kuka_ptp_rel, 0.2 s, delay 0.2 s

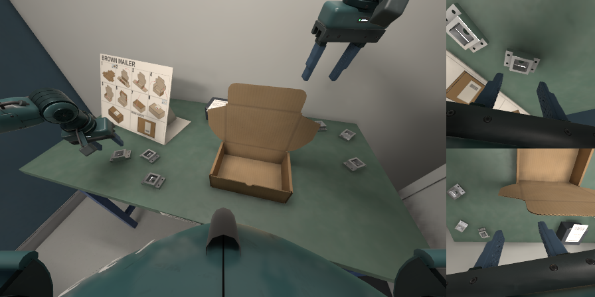R joints 119 45 -88 91 105 -104 46, 482 -231 317, 18 3 -98, -4 100 2, 58. L joints 115 73 -123 108 75 -66 57, 485 400 80, 36 11 -93, -31 95 0, 58. Torso joints 336. Base. Head 0 46. Camera 110 0 445, 70 0 -72, 0 -100 0

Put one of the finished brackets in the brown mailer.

R: PTP_REL {A1 -2.86, A2 -2.97, A3 -0.15, A4 -9.24, A5 -3.85, A6 3.55, A7 -7.20}
